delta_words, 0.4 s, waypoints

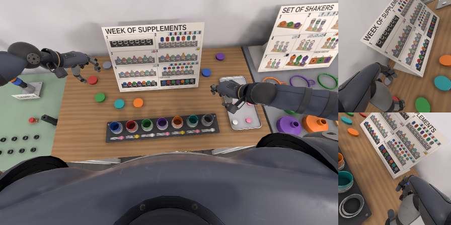R 226 585 292, 0 100 0, -55 1 84, 32, tips 16 15 110, 15 80 114, 6 43 75, -10 40 66, -21 39 60. L -345 521 382, 0 100 0, -57 0 -82, 58, tips 15 -10 124, 24 -83 126, 6 -83 125, -10 -40 66, -21 -39 60. Base. Head -6 69. Camera 673, 0 93 36, 100 0 0

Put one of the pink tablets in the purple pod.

R right 81 down 24 away 15 tipaway 0 close 10t500506497i501492494m500500499r500500500l500500500 L right 0 close 1t500500500i500500500m500500500r500500500l501500499 B500500500 E500500
